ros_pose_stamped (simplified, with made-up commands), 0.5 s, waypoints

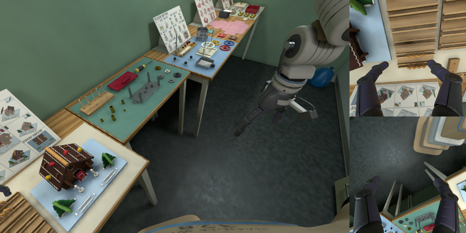R 295 -329 312, 0 0 -100, -11 99 0, 123, tips 0 -70 146, 0 70 147. L 339 529 115, -1 -1 -100, -65 76 0, 87, tips 0 52 146, 0 -52 146. Base. Camera 90 -19 673, 63 -17 -76, -26 -97 0
right_pose: {position: {x: 0.2945, y: -0.3290, z: 0.3116}, orientation: {x: -0.056, y: 0.998, z: 0.000, w: 0.000}}
right_gripper: {position: 0.1230}
right_thumb: {thumb_x: 0.0000, thumb_y: -0.0701, thumb_z: 0.1464}
right_index: {index_x: 0.0000, index_y: 0.0695, index_z: 0.1470}
left_pose: {position: {x: 0.3392, y: 0.5288, z: 0.1148}, orientation: {x: 0.344, y: -0.939, z: 0.003, w: 0.006}}
left_gripper: {position: 0.0875}
left_thumb: {thumb_x: 0.0000, thumb_y: 0.0525, thumb_z: 0.1457}
left_index: {index_x: 0.0000, index_y: -0.0516, index_z: 0.1464}
base: {forward: 0.0000, left: 0.0000, turn_left: 0.000}

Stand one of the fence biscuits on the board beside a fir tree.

right_pose: {position: {x: 0.2949, y: -0.3288, z: 0.3117}, orientation: {x: -0.056, y: 0.998, z: 0.000, w: 0.000}}
right_gripper: {position: 0.1229}
right_thumb: {thumb_x: 0.0000, thumb_y: -0.0697, thumb_z: 0.1463}
left_pose: {position: {x: 0.3286, y: 0.5586, z: 0.0761}, orientation: {x: 0.372, y: -0.928, z: 0.003, w: 0.002}}
left_gripper: {position: 0.0874}
left_thumb: {thumb_x: 0.0000, thumb_y: 0.0519, thumb_z: 0.1457}
left_index: {index_x: 0.0000, index_y: -0.0520, index_z: 0.1463}
